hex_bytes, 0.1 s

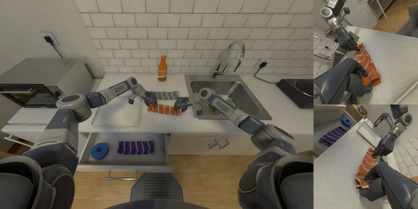R 157 613 429, -1 99 13, -98 -4 20, 13, tips 15 26 125, 15 64 126, 6 43 74, -10 40 66, -22 39 60. L -36 613 470, 6 99 12, -98 4 19, 16, tips 14 -24 125, 15 -65 126, 6 -44 74, -10 -40 66, -21 -39 60. Base. Head 0 52. Camera 1539, 0 78 62, 100 0 0

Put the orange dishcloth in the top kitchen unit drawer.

80280F7FF800800800FFF7F38088017FF7F08018008008008008008008008008007FC7E8800800800800F118007EA80180080F801800800800800800800800800800800800800800800
